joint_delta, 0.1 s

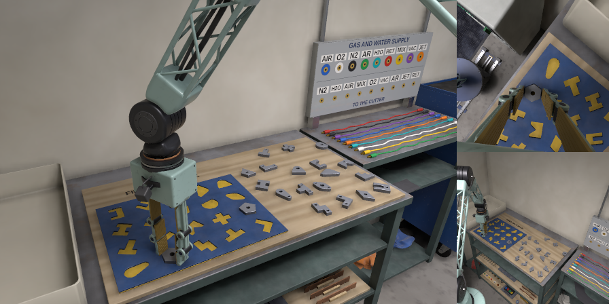R joints 53 45 100 0 35 -80, 512 -633 905, 0 0 -100, 45 -89 0, 52. Torso joints 154. Base. Camera 714 -21 1485, -45 -77 -45, -86 51 0

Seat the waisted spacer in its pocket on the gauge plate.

R500497500500503500507 B500500500
